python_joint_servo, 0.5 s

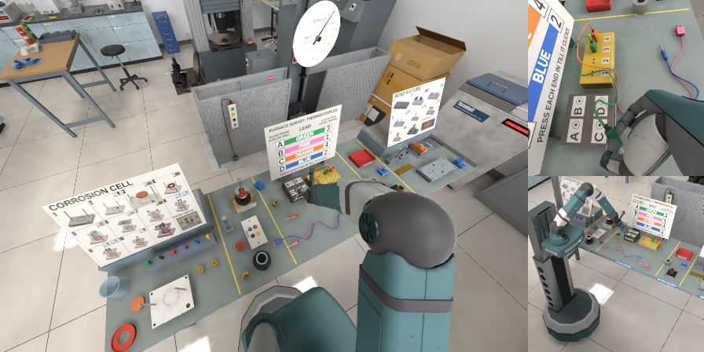R joints -64 42 107 3 103, 291 545 128, -32 69 -65, 75 -24 -62, 2, tips 18 34 106, 19 57 108, 6 45 63. Torso joints 707. Base. Head 65 55. Camera -30 238 848, 24 52 -82, 91 -42 0
arm.servo_j([-1.120, 0.741, 1.876, 0.060, 1.799])
arm.gripper.move(0.002)
arm.move_thumb(0.018, 0.034, 0.106)
arm.move_index(0.019, 0.057, 0.108)
arm.move_middle(0.006, 0.045, 0.063)
torso.move(0.707)
base.move(0.000, 0.000, 0.000)
head.move(1.135, 0.960)

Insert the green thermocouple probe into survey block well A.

arm.servo_j([-1.122, 0.917, 1.899, -0.711, 1.513])
arm.gripper.move(0.000)
arm.move_thumb(0.019, 0.045, 0.101)
arm.move_index(0.021, 0.046, 0.101)
